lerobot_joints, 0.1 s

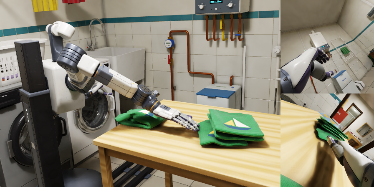R joints 43 136 -83 111 37 -27 98, 210 -761 794, 12 -26 -96, 41 -87 28, 18, tips 56 103 75, 26 135 106, 2 139 115, -16 135 108, -39 120 88. L joints -23 14 -4 136 55 -12 -41, 457 141 762, 85 -34 -41, -38 15 -91, 40, tips 15 -19 124, 21 -75 125, 4 -74 125, -13 -75 121, -27 -77 109. Torso joints 459. Base. Camera -594 -1581 1314, 58 77 -28, 78 -62 -7
{"right_j1.pos": 43.2, "right_j2.pos": 136.3, "right_j3.pos": -83.1, "right_j4.pos": 111.1, "right_j5.pos": 37.1, "right_j6.pos": -27.1, "right_j7.pos": 97.8, "right_grip.pos": 19, "right_thumb_x.pos": 55.7, "right_thumb_y.pos": 103.5, "right_thumb_z.pos": 74.7, "right_index_x.pos": 26.4, "right_index_y.pos": 134.9, "right_index_z.pos": 106.4, "right_middle_x.pos": 2.2, "right_middle_y.pos": 138.6, "right_middle_z.pos": 114.8, "right_ring_x.pos": -15.9, "right_ring_y.pos": 135.3, "right_ring_z.pos": 108.1, "right_little_x.pos": -38.9, "right_little_y.pos": 120.3, "right_little_z.pos": 88.1, "left_j1.pos": -22.6, "left_j2.pos": 13.5, "left_j3.pos": -3.9, "left_j4.pos": 136.2, "left_j5.pos": 55.0, "left_j6.pos": -12.2, "left_j7.pos": -40.7, "left_grip.pos": 42, "left_thumb_x.pos": 14.8, "left_thumb_y.pos": -19.3, "left_thumb_z.pos": 124.4, "left_index_x.pos": 20.9, "left_index_y.pos": -74.7, "left_index_z.pos": 125.4, "left_middle_x.pos": 4.1, "left_middle_y.pos": -74.1, "left_middle_z.pos": 125.1, "left_ring_x.pos": -12.8, "left_ring_y.pos": -74.8, "left_ring_z.pos": 121.3, "left_little_x.pos": -27.3, "left_little_y.pos": -76.6, "left_little_z.pos": 109.4, "t1.pos": 458.6, "forward.pos": 0.0, "left.pos": 0.0, "turn_left.pos": 0.0}

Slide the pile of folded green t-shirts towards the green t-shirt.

{"right_j1.pos": 41.2, "right_j2.pos": 137.3, "right_j3.pos": -83.0, "right_j4.pos": 112.0, "right_j5.pos": 39.6, "right_j6.pos": -25.3, "right_j7.pos": 96.7, "right_grip.pos": 12, "right_thumb_x.pos": 55.6, "right_thumb_y.pos": 103.5, "right_thumb_z.pos": 74.7, "right_index_x.pos": 25.9, "right_index_y.pos": 135.1, "right_index_z.pos": 106.9, "right_middle_x.pos": 12.2, "right_middle_y.pos": 124.6, "right_middle_z.pos": 122.8, "right_ring_x.pos": -15.3, "right_ring_y.pos": 136.2, "right_ring_z.pos": 107.3, "right_little_x.pos": -38.9, "right_little_y.pos": 120.3, "right_little_z.pos": 88.1, "left_j1.pos": -22.6, "left_j2.pos": 13.4, "left_j3.pos": -3.9, "left_j4.pos": 136.2, "left_j5.pos": 54.9, "left_j6.pos": -12.3, "left_j7.pos": -40.7, "left_grip.pos": 42, "left_thumb_x.pos": 14.7, "left_thumb_y.pos": -18.8, "left_thumb_z.pos": 124.0, "left_index_x.pos": 20.8, "left_index_y.pos": -74.0, "left_index_z.pos": 125.2, "left_middle_x.pos": 4.1, "left_middle_y.pos": -74.6, "left_middle_z.pos": 125.2, "left_ring_x.pos": -12.8, "left_ring_y.pos": -74.9, "left_ring_z.pos": 121.3, "left_little_x.pos": -27.9, "left_little_y.pos": -76.2, "left_little_z.pos": 109.2, "t1.pos": 458.4, "forward.pos": 0.1, "left.pos": 0.0, "turn_left.pos": 0.0}
